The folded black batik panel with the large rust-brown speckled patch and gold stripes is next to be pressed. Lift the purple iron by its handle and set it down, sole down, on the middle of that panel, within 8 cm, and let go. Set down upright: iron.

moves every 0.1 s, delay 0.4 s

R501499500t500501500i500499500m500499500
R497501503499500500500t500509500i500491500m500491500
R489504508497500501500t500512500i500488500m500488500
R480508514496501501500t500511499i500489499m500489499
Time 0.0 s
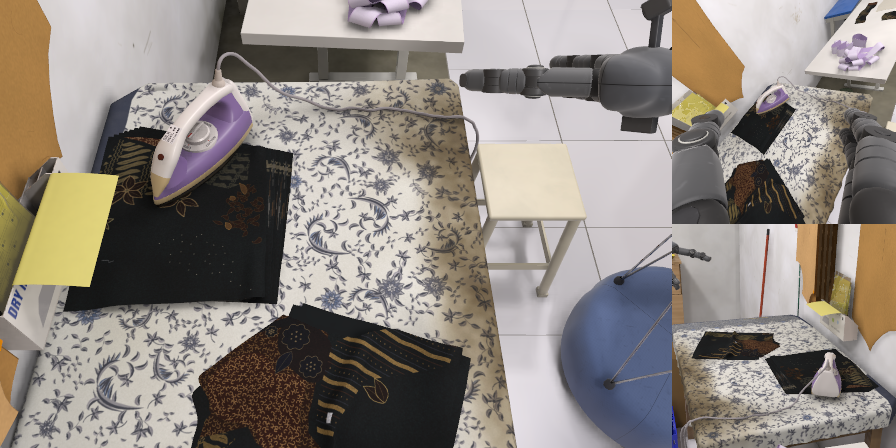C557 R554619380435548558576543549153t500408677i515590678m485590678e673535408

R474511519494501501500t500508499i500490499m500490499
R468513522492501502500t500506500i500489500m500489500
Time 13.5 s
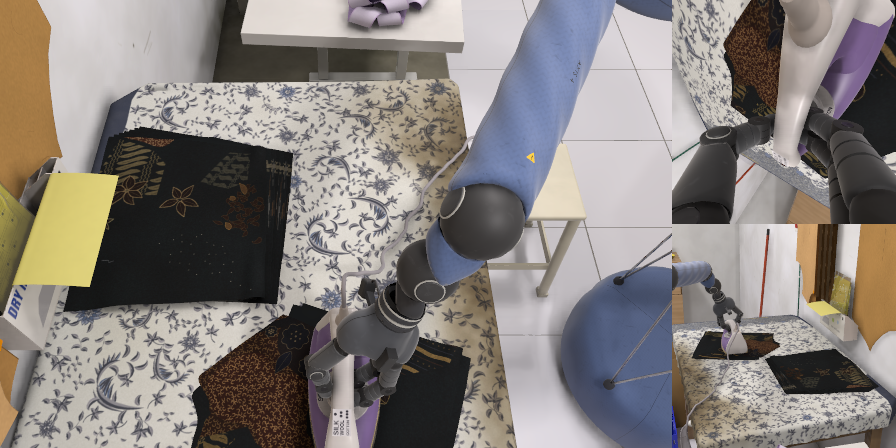C557 R497707314458587474589545504008t500485675i515512676m485519677e588612430

hold
hold
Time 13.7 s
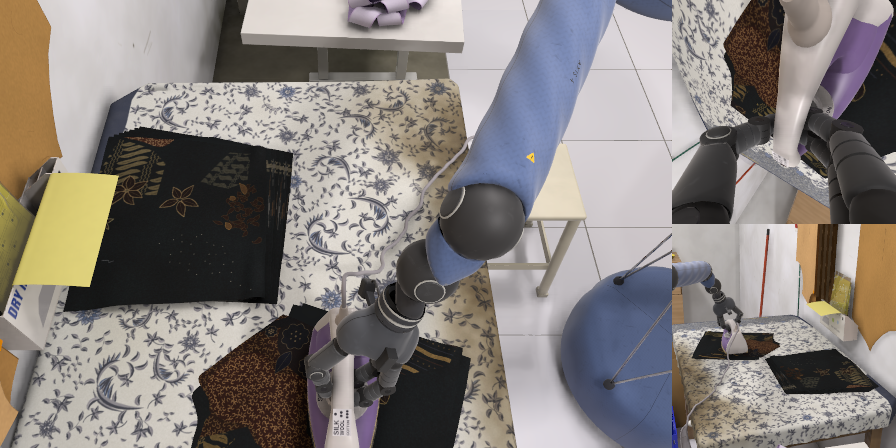C557 R497707314458587474589545504008t500485675i515511676m485519676e588612430

hold
R502499500
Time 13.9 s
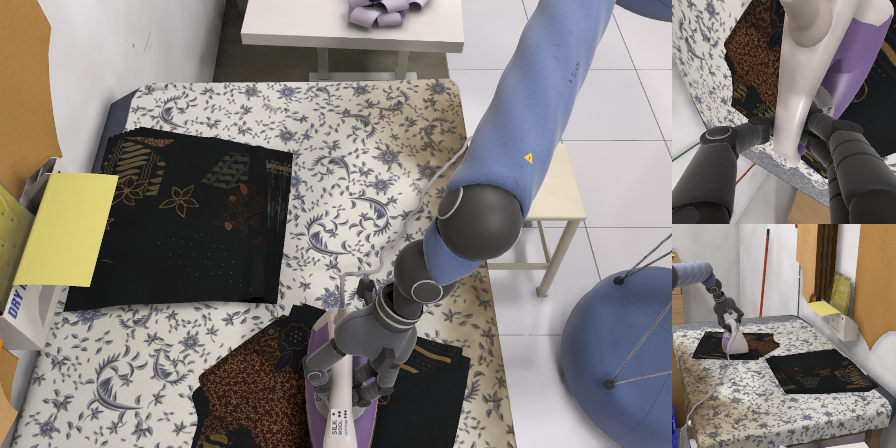C557 R496707314458587474589545504008t500485675i515511676m485519676e588613429

R502502500
R502502500t500509497i500491497m500486495
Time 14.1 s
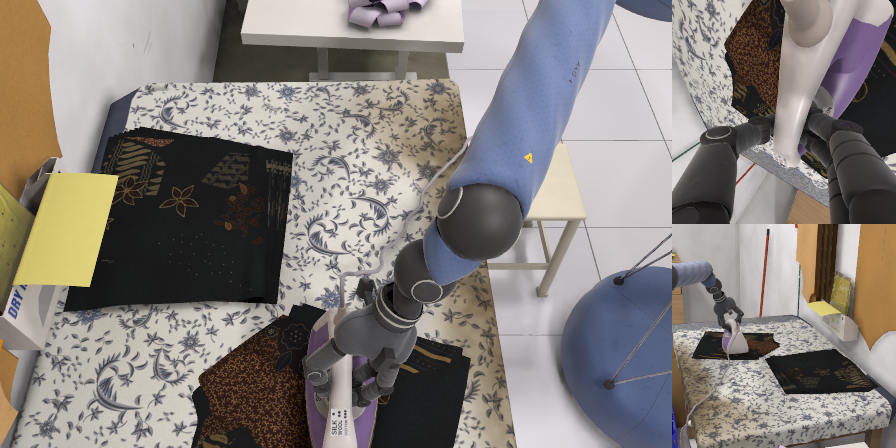C557 R496707314458587474589545504007t500485675i515511676m485519676e588613429

hold
Rm500487495
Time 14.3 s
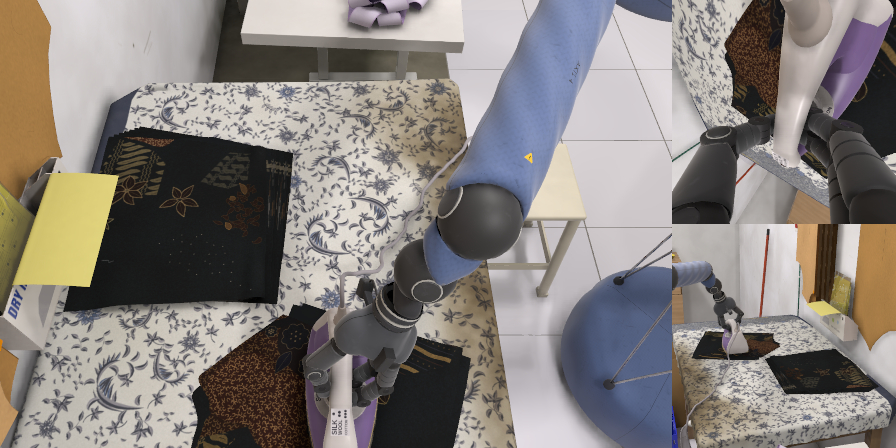C557 R496707314458587474589545504007t500485675i515511676m485519676e588613429

Rt500508497m500487495
R501499500t500506498i500495499m500490497
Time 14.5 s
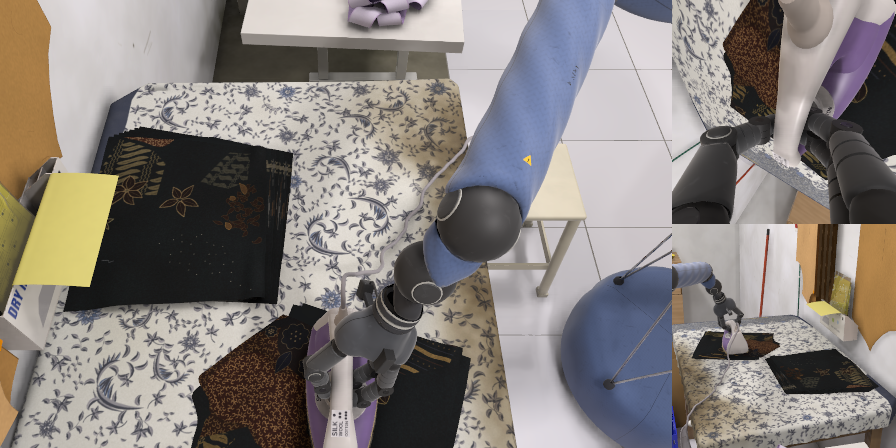C557 R496709314458587474589545504005t500486674i515510676m485518676e588613429

R501498500t500502499i500499500m500497499
Rt500498500i500501500m500502500
